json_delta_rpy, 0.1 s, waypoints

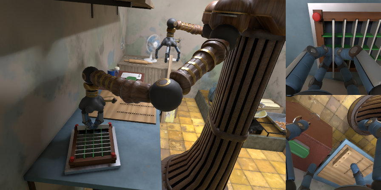R 372 -412 298, 0 0 -100, 0 100 0, 157, tips 0 -89 179, 89 0 179, 0 88 179, -88 0 179. L 651 417 84, 0 0 -100, -95 32 0, 6, tips 0 13 178, 13 0 178, 0 -13 178, -13 0 178. Base. Camera 262 1150 665, 17 -89 -43, -97 -22 8

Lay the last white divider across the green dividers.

{"right": {"position": {"x": -0.1, "y": -0.4, "z": -0.1}, "rotation": {"roll": 0.0, "pitch": -0.1, "yaw": 0.0}, "thumb": {"thumb_x": 0.0, "thumb_y": -0.4, "thumb_z": 0.4}, "index": {"index_x": 0.4, "index_y": 0.0, "index_z": 0.0}, "middle": {"middle_x": 0.0, "middle_y": 0.3, "middle_z": -0.1}, "ring": {"ring_x": -0.3, "ring_y": 0.0, "ring_z": -0.1}}, "left": {"position": {"x": -0.5, "y": 0.1, "z": -7.4}, "rotation": {"roll": -0.2, "pitch": 0.2, "yaw": -0.2}, "grip": 0.00, "thumb": {"thumb_x": 0.0, "thumb_y": -7.5, "thumb_z": -4.1}, "index": {"index_x": -10.0, "index_y": 4.7, "index_z": -5.9}, "middle": {"middle_x": -2.9, "middle_y": 9.9, "middle_z": -5.9}, "ring": {"ring_x": 9.9, "ring_y": -2.9, "ring_z": -5.8}}, "base": {"forward": -0.2, "left": 0.4, "turn_left": 0.0}}
